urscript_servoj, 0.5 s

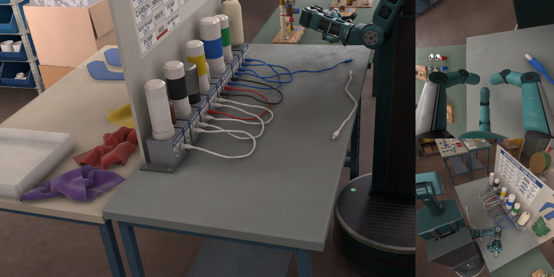R joints 109 16 88 -79 -108 -101, -206 -262 60, -47 32 -82, 68 -45 -57, 21, tips 0 -19 136, 16 9 136, -17 10 137. Torso joints 702. Base. Camera 1872 -24 850, -80 -34 -50, -33 94 -12
servoj([1.9017, 0.2774, 1.5429, -1.3708, -1.8782, -1.7601])
rq_move(219)
set_thumb([0.000, -0.019, 0.136])
set_index([0.016, 0.009, 0.136])
set_middle([-0.017, 0.010, 0.137])
set_torso([0.702])
set_base([0.000, 0.000, 0.0000])

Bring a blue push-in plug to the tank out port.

servoj([1.9087, 0.2797, 1.5386, -1.3670, -1.8713, -1.7599])
set_middle([-0.016, 0.010, 0.137])
set_base([0.099, -0.001, -0.0235])
